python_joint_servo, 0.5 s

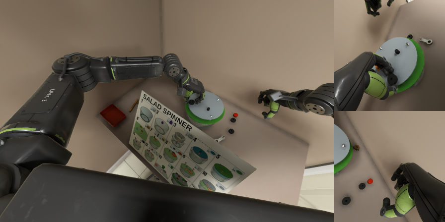R joints 82 81 -90 119 58 -56 48, 455 -349 165, 0 0 -100, 100 0 0, 30, tips 16 16 107, 16 77 108, 6 44 75, -10 40 66, -21 40 59. L joints 83 21 -92 91 86 -48 -6, 475 -56 141, 1 1 -100, -26 97 0, 32, tips 15 -23 125, 24 -70 125, 6 -70 125, -10 -40 66, -22 -39 59. Torso joints 447. Base. Head 9 56. Camera 93 8 604, 55 8 -83, 15 -99 0
right.servo_j([1.428, 1.415, -1.570, 2.085, 1.014, -0.976, 0.842])
right.gripper.move(0.030)
right.move_thumb(0.016, 0.016, 0.107)
right.move_index(0.016, 0.077, 0.108)
right.move_middle(0.006, 0.044, 0.075)
right.move_ring(-0.010, 0.040, 0.066)
right.move_little(-0.021, 0.040, 0.059)
left.servo_j([1.441, 0.373, -1.612, 1.589, 1.500, -0.843, -0.113])
left.gripper.move(0.032)
left.move_thumb(0.015, -0.023, 0.125)
left.move_index(0.024, -0.070, 0.125)
left.move_middle(0.006, -0.070, 0.125)
left.move_ring(-0.010, -0.040, 0.066)
left.move_little(-0.022, -0.039, 0.059)
torso.move(0.447)
base.move(0.000, 0.000, 0.000)
head.move(0.150, 0.978)

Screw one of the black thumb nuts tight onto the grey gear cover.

right.servo_j([1.427, 1.415, -1.571, 2.085, 1.012, -0.976, 0.843])
right.gripper.move(0.029)
right.move_thumb(0.016, 0.017, 0.107)
right.move_index(0.016, 0.078, 0.108)
right.move_middle(0.006, 0.044, 0.074)
left.servo_j([1.418, 0.306, -1.619, 1.788, 0.827, -1.192, 1.126])
left.move_thumb(0.015, -0.024, 0.125)
left.move_index(0.024, -0.071, 0.125)
left.move_little(-0.021, -0.039, 0.059)
